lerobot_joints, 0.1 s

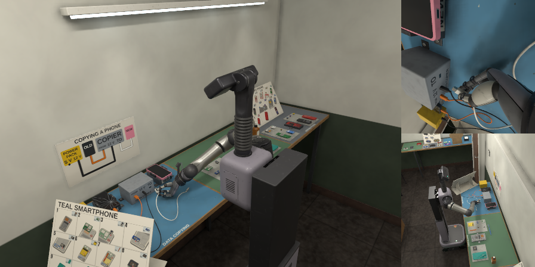R joints 77 35 71 106 25 23 56, 504 94 53, 56 83 0, 0 0 -100, 3, tips 12 29 105, 20 44 106, 6 46 105, -8 36 47. Torso joints 812. Base. Camera -445 719 917, 63 -64 -44, -73 -68 -5
{"j1.pos": 77.0, "j2.pos": 34.8, "j3.pos": 70.5, "j4.pos": 105.9, "j5.pos": 25.4, "j6.pos": 23.5, "j7.pos": 56.3, "grip.pos": 4, "thumb_x.pos": 12.3, "thumb_y.pos": 29.2, "thumb_z.pos": 104.6, "index_x.pos": 20.0, "index_y.pos": 43.6, "index_z.pos": 105.8, "middle_x.pos": 5.7, "middle_y.pos": 46.4, "middle_z.pos": 105.0, "ring_x.pos": -8.2, "ring_y.pos": 35.9, "ring_z.pos": 47.1, "t1.pos": 812.2, "forward.pos": 0.0, "left.pos": 0.0, "turn_left.pos": 0.0}

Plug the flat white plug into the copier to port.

{"j1.pos": 77.1, "j2.pos": 34.8, "j3.pos": 70.5, "j4.pos": 105.9, "j5.pos": 25.4, "j6.pos": 23.5, "j7.pos": 56.3, "grip.pos": 0, "thumb_x.pos": 16.4, "thumb_y.pos": 44.4, "thumb_z.pos": 99.4, "index_x.pos": 17.3, "index_y.pos": 33.7, "index_z.pos": 101.7, "middle_x.pos": 5.2, "middle_y.pos": 41.3, "middle_z.pos": 102.7, "ring_x.pos": -8.2, "ring_y.pos": 35.5, "ring_z.pos": 47.4, "t1.pos": 812.2, "forward.pos": 0.0, "left.pos": 0.1, "turn_left.pos": 0.0}
